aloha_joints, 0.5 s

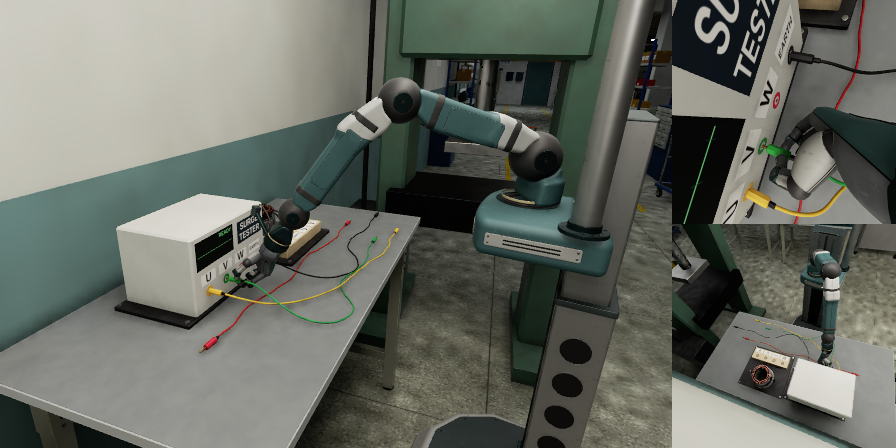R joints -29 64 81 4 134, 668 357 54, 46 75 -47, 14 -58 -80, 1, tips 18 34 106, 18 57 108, 6 45 63. Torso joints 707. Base. Camera -15 1090 572, 45 -83 -34, -87 -48 2
[-0.511, 1.113, 1.415, 0.077, 2.338, 0.01, 0.018, 0.034, 0.106, 0.018, 0.057, 0.108, 0.006, 0.045, 0.063, 0.707, 0.000, 0.000, 0.000]

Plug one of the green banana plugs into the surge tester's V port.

[-0.505, 1.161, 1.266, 0.239, 2.387, 0.00, 0.021, 0.053, 0.096, 0.022, 0.038, 0.095, 0.006, 0.045, 0.062, 0.707, 0.000, 0.000, 0.001]
